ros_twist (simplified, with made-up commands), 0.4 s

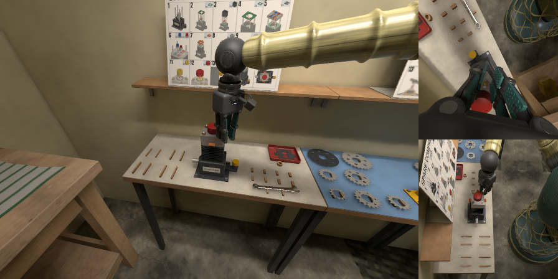R 587 -44 221, 1 1 -100, -57 82 0, 19. Camera 138 2 509, 82 2 -57, 2 -100 0

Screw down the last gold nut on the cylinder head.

twist: {linear: {x: 0.021, y: -0.018, z: 0.001}, angular: {x: -0.02, y: -0.02, z: 1.40}}
gripper: {position: 0.019}
